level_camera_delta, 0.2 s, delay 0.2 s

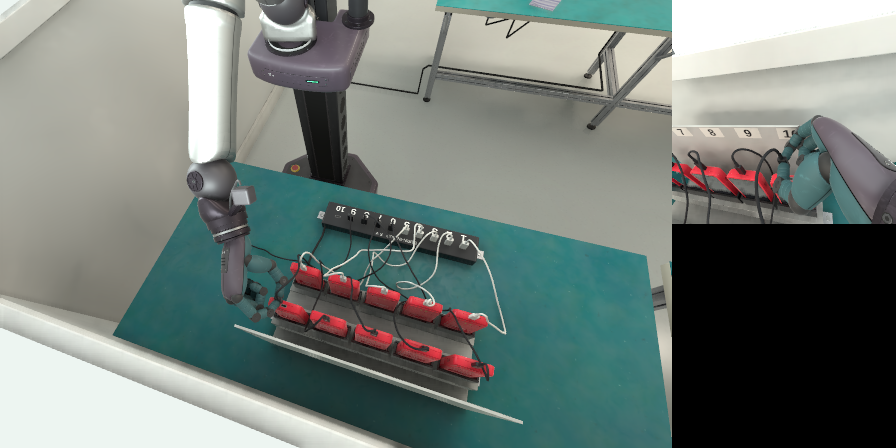R -124 527 118, 66 68 -32, -41 -3 -91, 0, tips 17 36 106, 19 54 108, 7 45 63, -10 43 56, -22 42 51. Base. Camera 754, -5 89 45, 100 6 0

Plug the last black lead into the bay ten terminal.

R501520499501504490501t501508496i502492495m500500500r500500500l501500501 B500500500
